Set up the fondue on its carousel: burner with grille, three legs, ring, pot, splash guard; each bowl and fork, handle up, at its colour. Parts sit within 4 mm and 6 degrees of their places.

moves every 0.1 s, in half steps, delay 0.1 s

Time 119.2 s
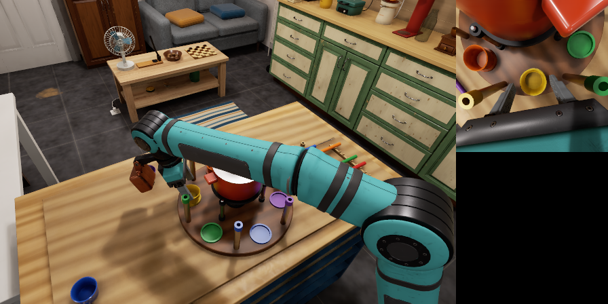C543 R476662383529596502508500400069

R448470535498492537500
R442486538494490542500
R439492539493488543500
R438492541493488543500
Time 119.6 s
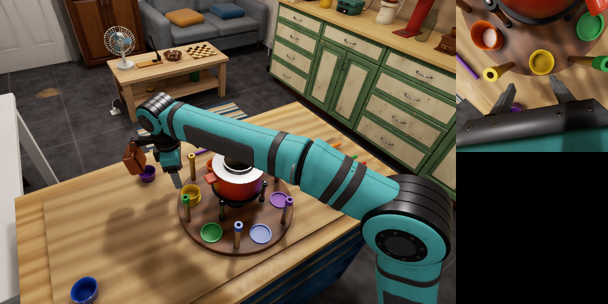C543 R466658389506600500514499401069

R438492541493490543504
R437494542493490543500
R438498541492490542505
R439502539492490542500
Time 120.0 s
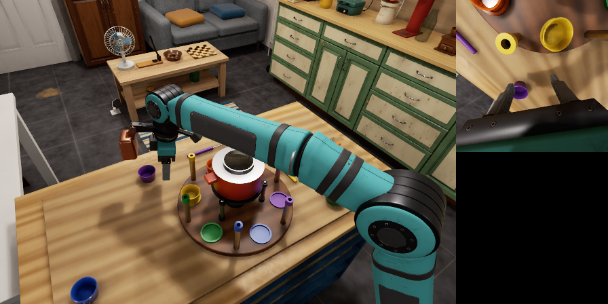C543 R454658397481598496521500402075

R442506534490490544500
R445510529489488543500
R450512522489488543500
R455512518487490542500
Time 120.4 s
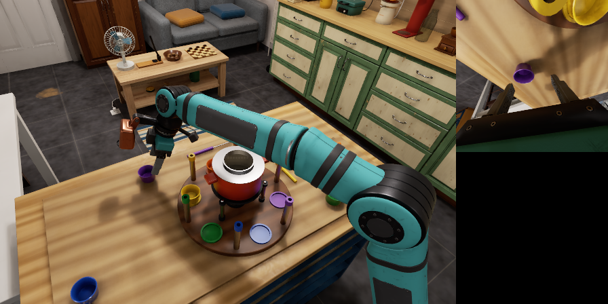C543 R444660402458590488528500404075

R460512514488490540500
R469510511491492532500
R477508509492494523500
R488502504496498514500
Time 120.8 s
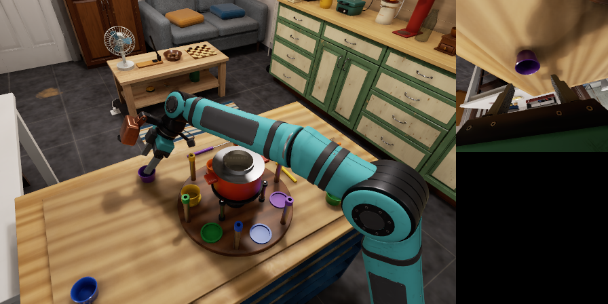C543 R438662405441579480533500405075

hold
R501496498
hold
hold
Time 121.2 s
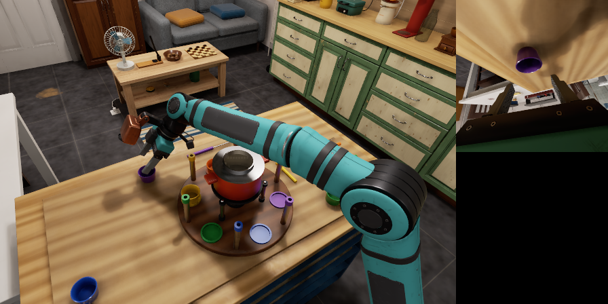C543 R437662405439577479533500405075

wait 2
R503514499
R503532499
R503550499
R502550501
R504540501
